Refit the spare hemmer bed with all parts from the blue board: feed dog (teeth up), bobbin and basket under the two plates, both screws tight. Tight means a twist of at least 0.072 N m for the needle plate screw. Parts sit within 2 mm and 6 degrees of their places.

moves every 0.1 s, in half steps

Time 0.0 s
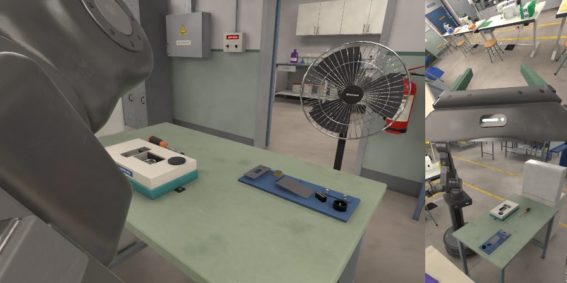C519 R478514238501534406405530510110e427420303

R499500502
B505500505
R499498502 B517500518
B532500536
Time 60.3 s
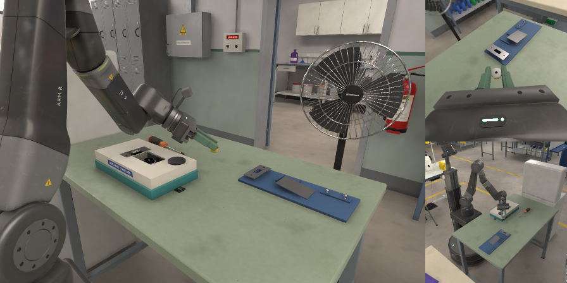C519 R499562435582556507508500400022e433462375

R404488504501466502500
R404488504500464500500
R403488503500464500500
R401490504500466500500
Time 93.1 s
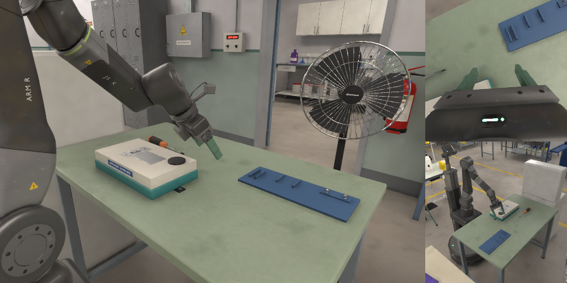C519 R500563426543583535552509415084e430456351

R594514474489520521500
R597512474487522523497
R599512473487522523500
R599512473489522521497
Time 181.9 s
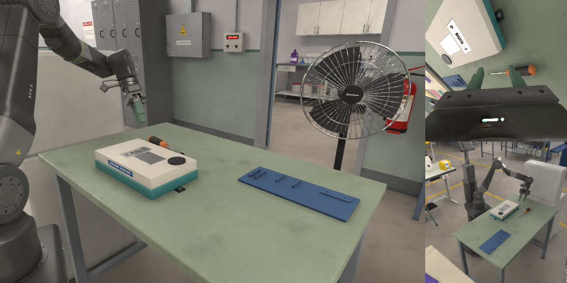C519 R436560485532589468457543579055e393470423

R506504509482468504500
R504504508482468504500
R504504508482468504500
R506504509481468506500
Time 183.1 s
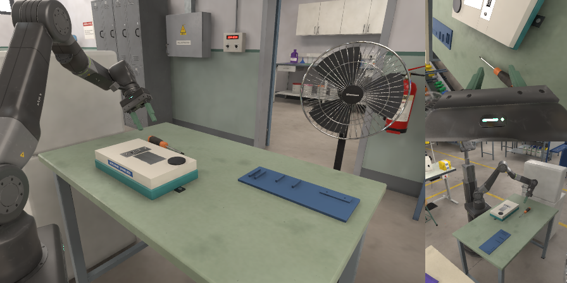C519 R440564493546578457416554508055e392480436

R506504509477472508500
R506504509477472508500
R504506508477472508500
R504504508477474508500
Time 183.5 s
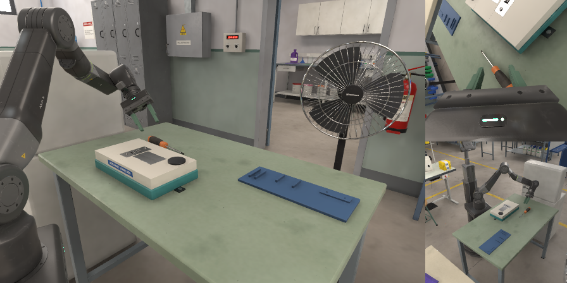C519 R441565495550574454414548484055e392484441

R506506509476474510500
R507504507476474510500
R505506506476474510500
R504504508476474510500
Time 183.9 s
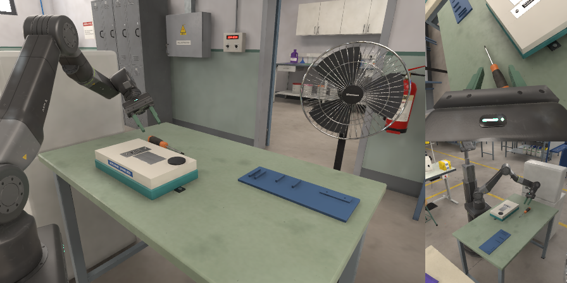C519 R442567497554568451417534456055e391488445

R506504509476476510500
R506506509473476510500
R506508509473476510500
R506510509473478510500
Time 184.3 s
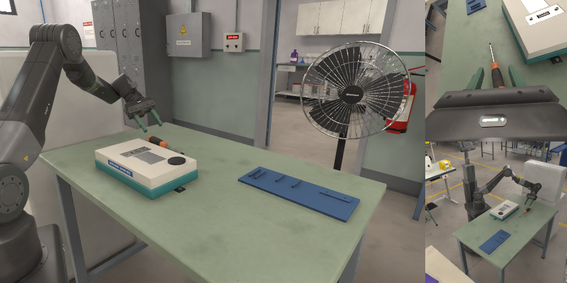C519 R443569500558562448425517436055e391492449

R509514511473478510500
R511520513475480511500
R511524505483488507500
R508524499490496503500
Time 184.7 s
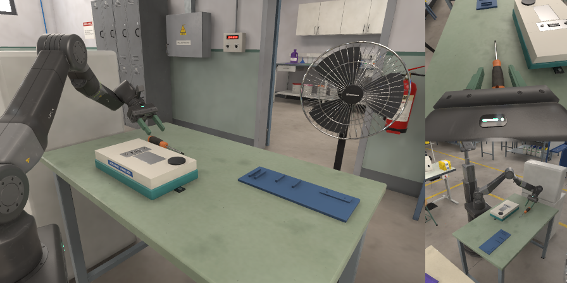C519 R446573502561557445433501426055e392499454

R505516496
hold
hold
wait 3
R498498496
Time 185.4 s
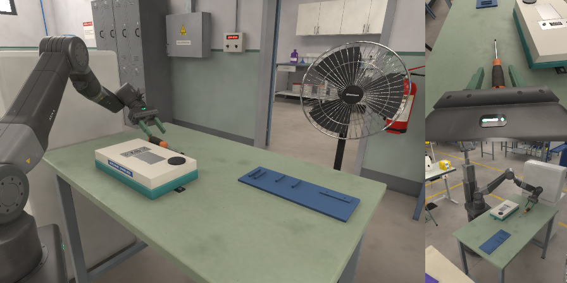C519 R446575502561557445433500426055e393500455

hold
hold
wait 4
R502512494
R507526490
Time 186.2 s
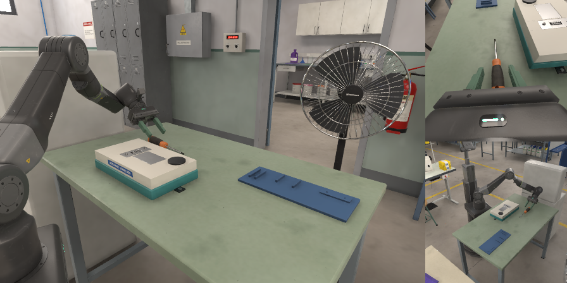C519 R446576501561557445433500426055e393500455

R508530489502498501500
R508528489
R504522491
R503518492
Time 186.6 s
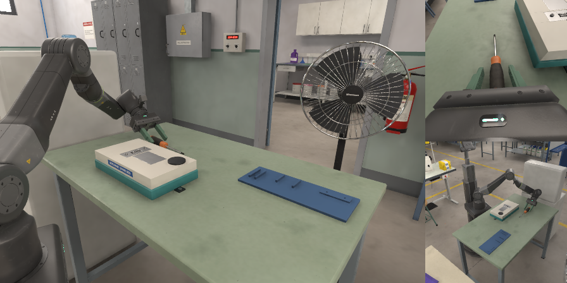C519 R448582500561558445433500426055e394501456

hold
hold
R500498497500500500460
R500498497500500500460
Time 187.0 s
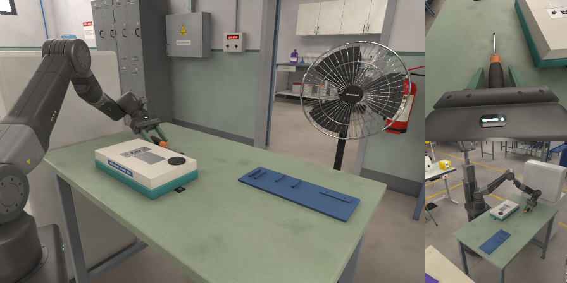C519 R448584499561558445433500426055e394502456

R501498498500500500460
R500498500501500498460
hold
hold
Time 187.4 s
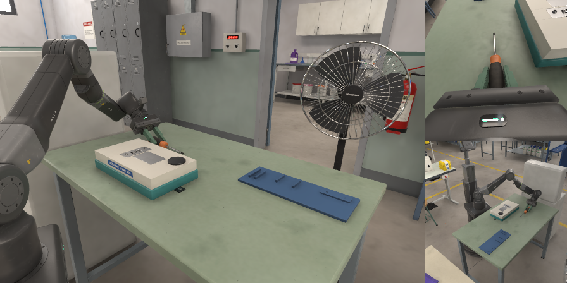C519 R448584499561557445433500426032e394502456

R500498497
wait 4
R500474497
R498448496502500501500
R497426493508504506500
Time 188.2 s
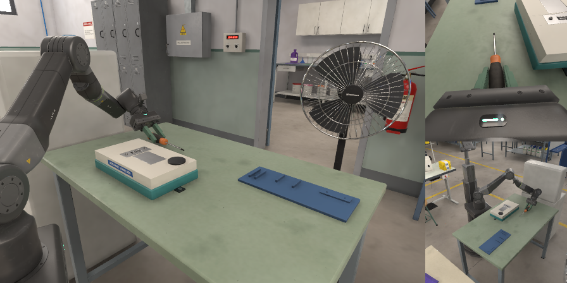C519 R448580499561558446433500426032e394499454

R498418489517506510500
R498422486523510512500
R496434482527512514500
R497444480530512517500
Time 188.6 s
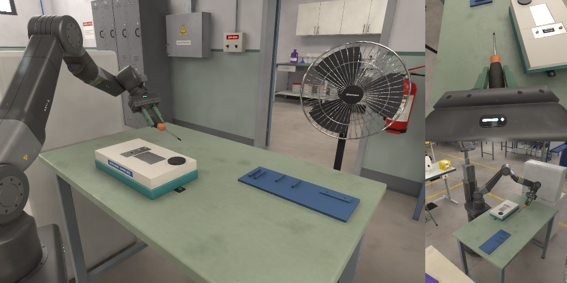C519 R447563497551572453428506431032e395486443

R496446478530512517500
R495448472527512517500
R497450470529512518500
R496450468530512517500
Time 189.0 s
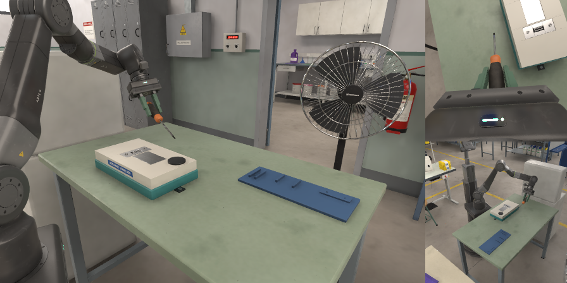C519 R447552492537587467421511440032e396474428

R496450465528512515500
R496452465528512515500
R498456462530512517500
R498458459530512517500
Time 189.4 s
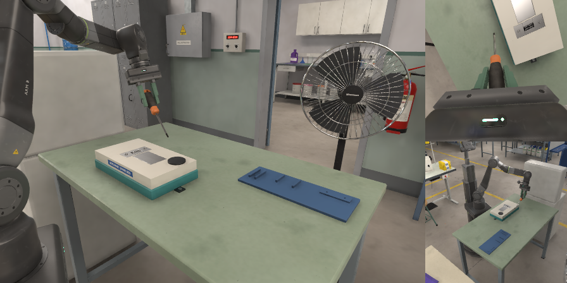C519 R446542484524596485415513450032e397464411

R496456458530512517500
R496456458528510515500
R498456459527510517500
R499456457529512518500
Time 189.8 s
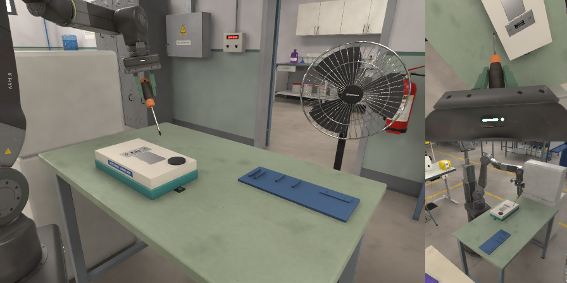C519 R445534476513599502410513459032e395458393

R499456457530512517500
R499458457528512515500
R499460457528512515500
R499464453530512517500
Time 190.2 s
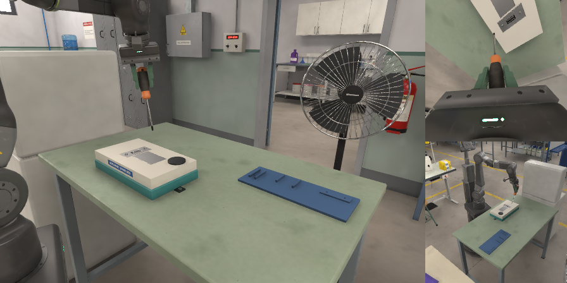C519 R445524467500596527405508471032e391455376

R500474448529512518500
R499498450527510517500
R498522454525510513500
R501540468517508510500
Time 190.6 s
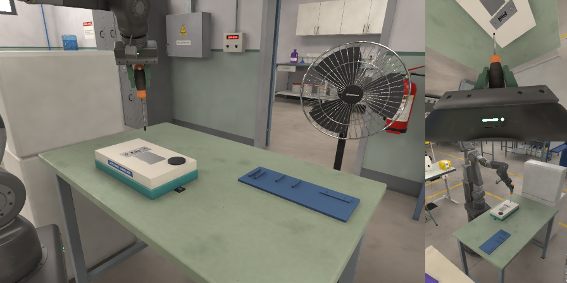C519 R445523456492588547402502480032e384454364

R502550484510504507500
R501546496505502503500
R498534499
R498518499
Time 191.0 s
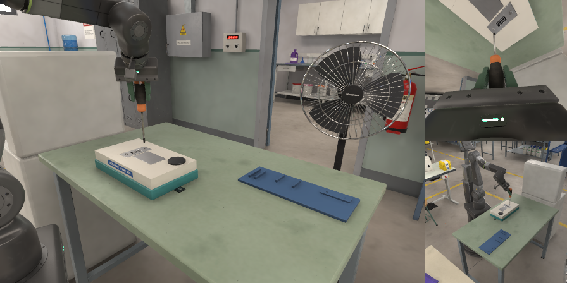C519 R445533454490585552402499482032e384454364

hold
hold
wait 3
R502500501
hold
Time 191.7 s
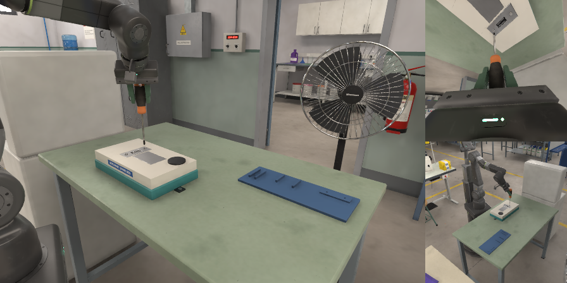C519 R445534454490585552402499482032e384454365

hold
R498498499
hold
hold
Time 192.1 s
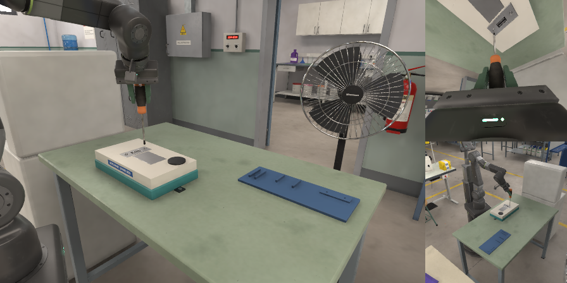C519 R445534454490585552402499482032e384454365

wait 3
R501504498
R501510498502500501500
R501510498
R501508498
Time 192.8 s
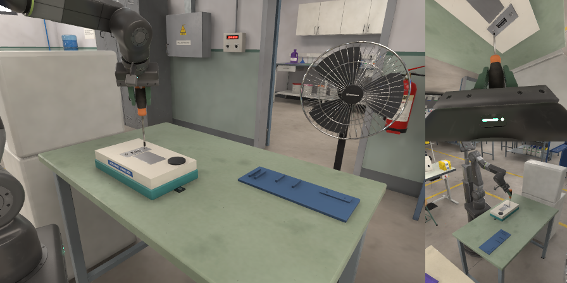C519 R445535454490585552402499482032e385454365

R500506500
R500506500
R498506499
R498506499
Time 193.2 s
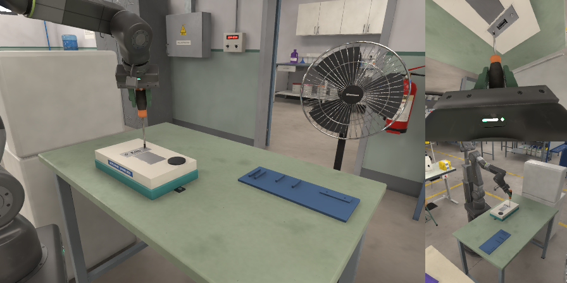C519 R445537454490585552402499482032e385454366

R500504500
hold
hold
hold
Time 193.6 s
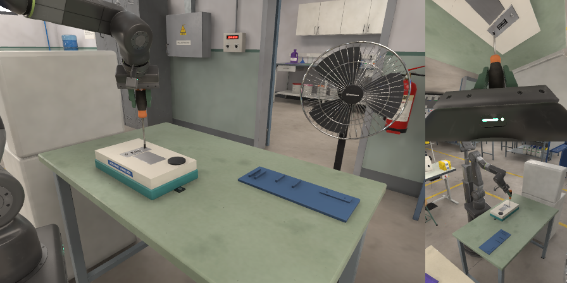C519 R445537454490585552402499482032e385454366

R500504500500514500500
R500502500500530500500
R500502500500534500500
R500502500500534500500
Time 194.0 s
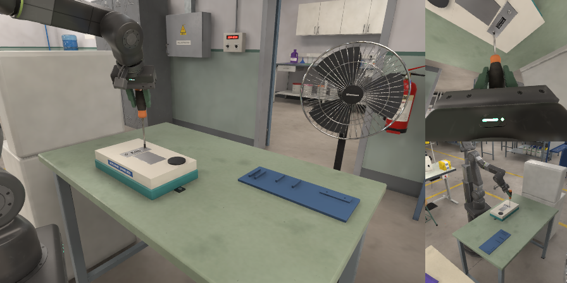C519 R445537454499584553400499499032e383454362

R500502500500534500500
R500504500500536500500
R500504500499536502500
R500504500499532502500
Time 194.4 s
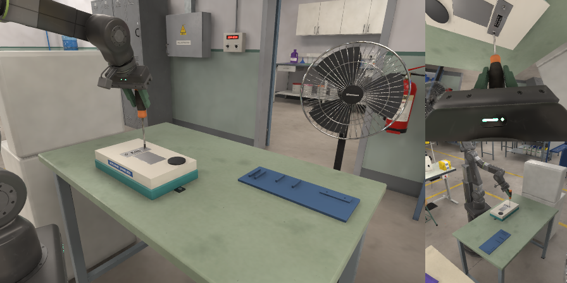C519 R445537454515584552404500528032e381455358

R500504500499520502500
hold
hold
R501504498499516502500
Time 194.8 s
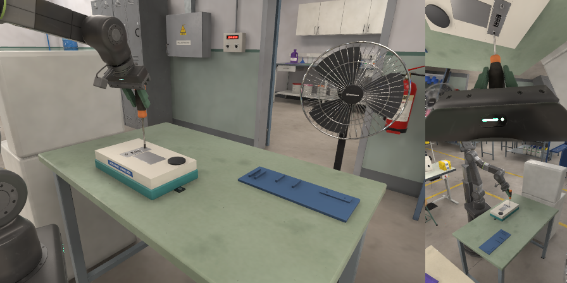C519 R445537454518585550406499535032e381455357

R501504498499530502500
R501504498499536502500
R500504500499536502500
R500502500500536500500
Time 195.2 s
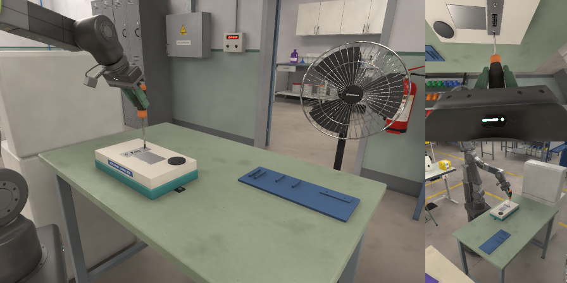C519 R445537454529584545416500554032e381455355

R501502498500536500500
R501502498500538503500
R503502500500536503500
R500502500500522500500
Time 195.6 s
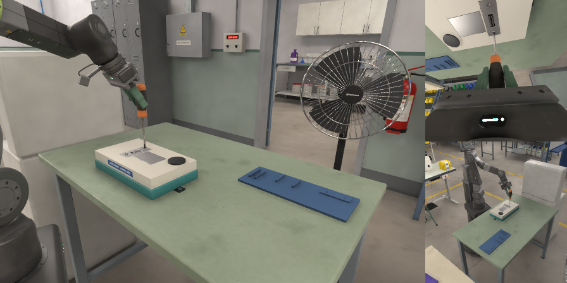C519 R445537454540585536434500575032e383455357

R500502500500510500500
hold
hold
R503502500500496503500
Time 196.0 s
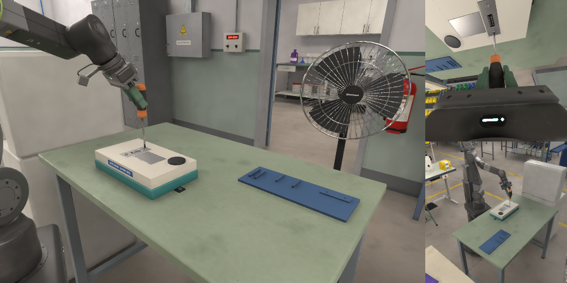C519 R445537454540584535434500576032e383455357

R503502500500492503500
R500500500500494500500
R500496500
R500488500
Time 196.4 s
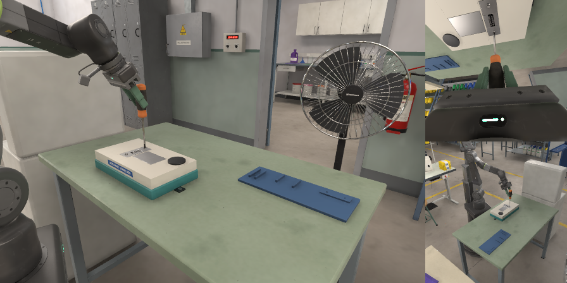C519 R445536454539585537432499573032e383455356

R500484500
hold
R501496498
hold
hold
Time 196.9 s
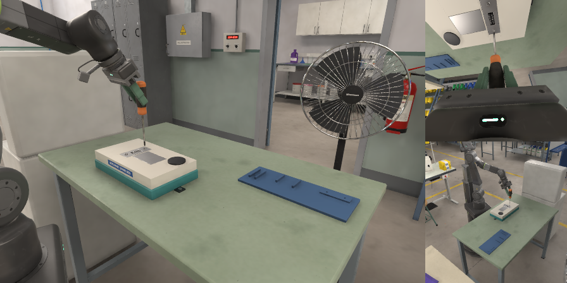C519 R445534454539585537432499573032e383455356

R491482491500492500500
R481466479500484500500
R468470462500476500500
R459484454500470500500
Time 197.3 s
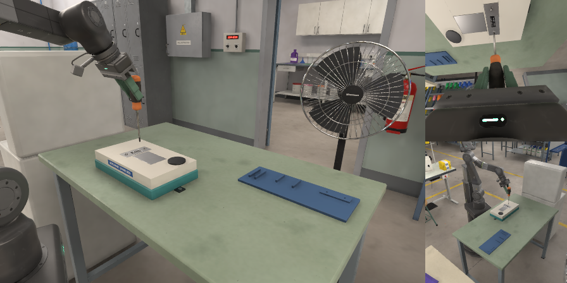C519 R442530451536585540426500567032e380456347

R459500454500470500500
R466512461499474502500
R480520476499484502500
R493524490
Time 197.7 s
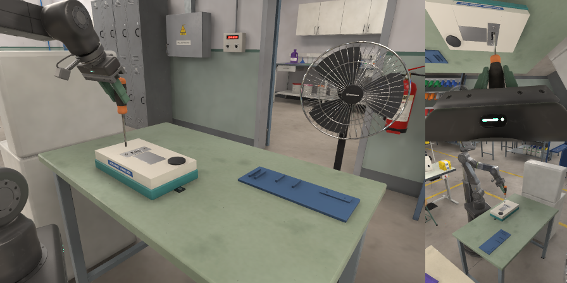C519 R434531441526585546413499550032e376459336

R498518499
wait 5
R502500501
hold
R502500501
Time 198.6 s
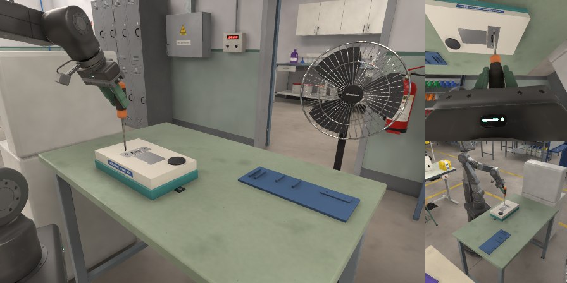C519 R434534441526585546413499550032e376459337

hold
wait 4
R500504500501500498500
R500508500
R501510498
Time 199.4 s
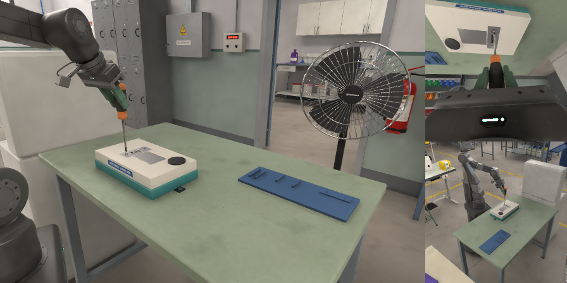C519 R434535441527584547413500550032e376459337

R501508498
R500508500
R500506500
R500506500
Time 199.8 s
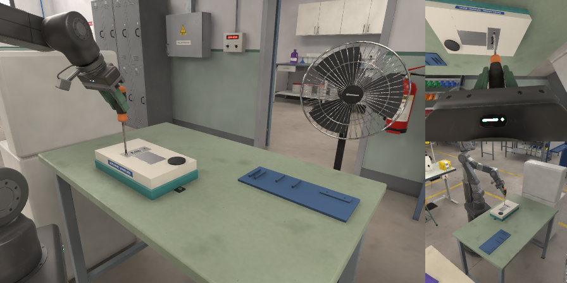C519 R434536441526584547413499550032e376459337

R502506501501500498500
hold
hold
R503506500500514500500
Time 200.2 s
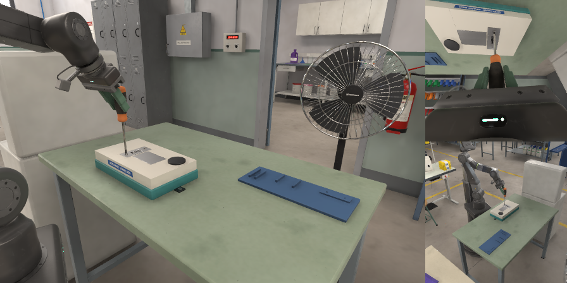C519 R434536441528584547414500551032e376459337

R503506500500528500500
R502506501498534499500
R502506501498534499500
R503506500500534500500
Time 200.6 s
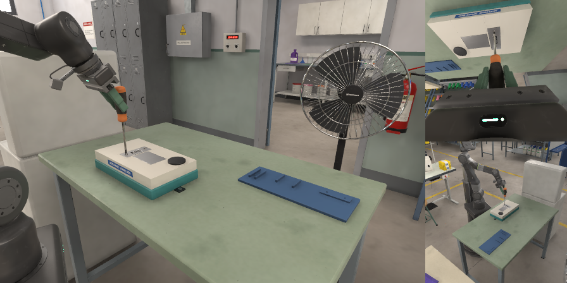C519 R434537441539584539429500571032e380458337

R501504498499534502500
R502504501499536502500
R500504500500534500500
R500502500500520500500
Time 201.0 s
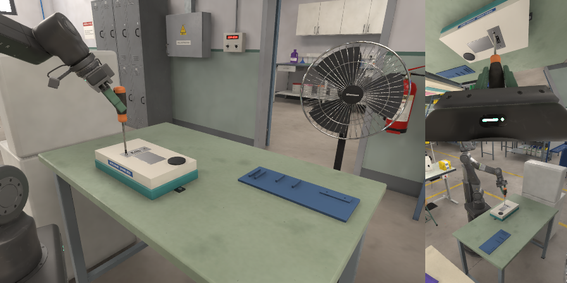C519 R434537441546584529447500585032e383457342

hold
hold
hold
R501504498500516500500
R501504498500530500500
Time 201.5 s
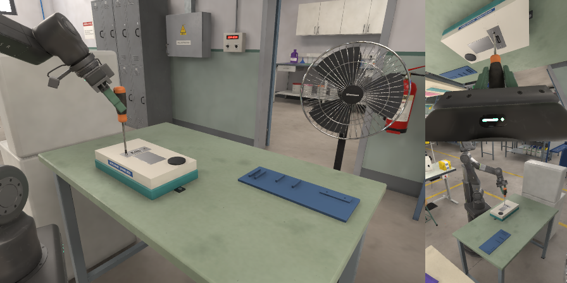C519 R434537441548584526453499588032e384457343

R502504501499534502500
R502504501499536502500
R500504500500536500500
R501504498500536500500
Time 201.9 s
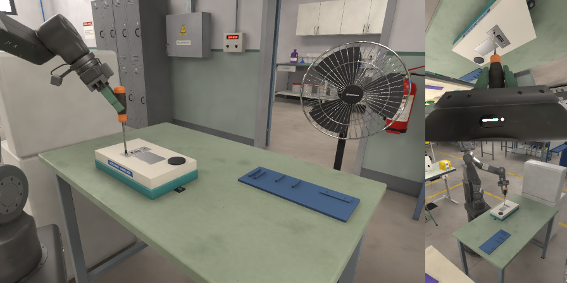C519 R434537441553584513477500597032e385455350

R501504498500538500500
R501504498500536500500
R501504498500522500500
hold
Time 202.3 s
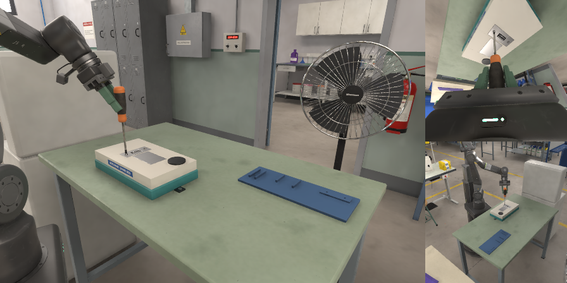C519 R434537441554584502497500600032e386455357

hold
R503504500500498500500
R503502500500492500500
R503500500
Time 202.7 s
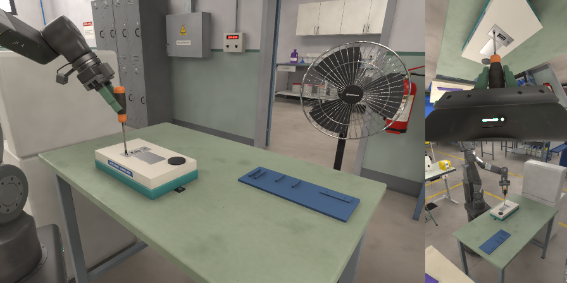C519 R434537441554584502497500600032e386455356

R501494498
R500488500
R500486500
R501490498
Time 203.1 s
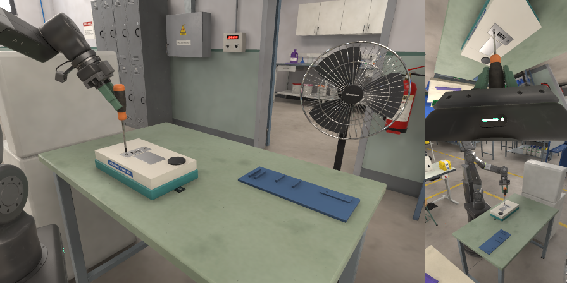C519 R434535441554584503495500600032e386455355

hold
hold
hold
R500474503499496502500
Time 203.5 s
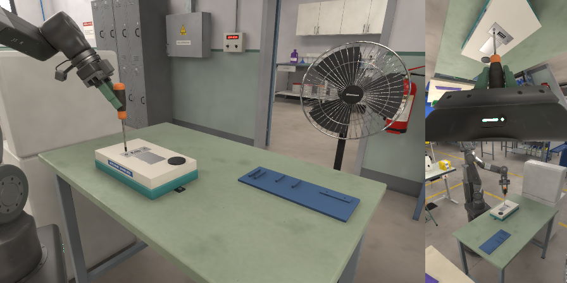C519 R434534441554584503494500600032e386455355

R501450508493492503500
R504446518487486505500
R507456532478480506500
R506476539474476509500
